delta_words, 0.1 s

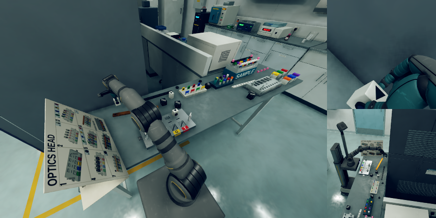R -324 490 569, 0 100 0, -45 0 89, 10, tips 13 23 104, 13 55 105, 6 37 58. Base. Camera 583, 0 72 70, 100 0 0

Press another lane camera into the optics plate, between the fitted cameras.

R right 45 up 47 near 13 tipaway 0 close 10t504530487i506471486m500500499 B500500500
